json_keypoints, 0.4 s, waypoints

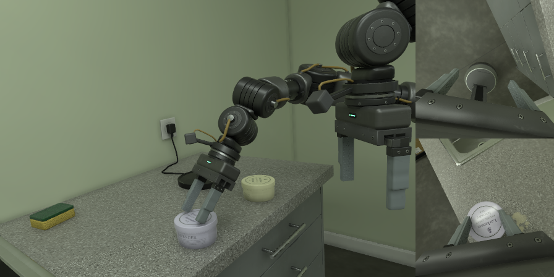R 776 -149 68, 56 24 -79, 39 -92 0, 62. L 517 61 166, 1 0 -100, 0 -100 0, 110. Camera 780 485 343, -7 -98 -19, -99 9 -9
{"right": {"points": [708.7, -177.5, 162.4, 760.2, -111.1, 67.5, 792.3, -186.0, 67.5]}, "left": {"points": [516.1, 61.1, 285.9, 517.0, -3.9, 165.9, 516.9, 126.1, 165.9]}}

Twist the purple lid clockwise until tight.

{"right": {"points": [713.4, -160.2, 130.2, 774.3, -107.2, 32.5, 788.5, -187.5, 31.9]}, "left": {"points": [515.3, 61.0, 284.6, 516.2, -4.0, 164.6, 516.2, 126.0, 164.6]}}
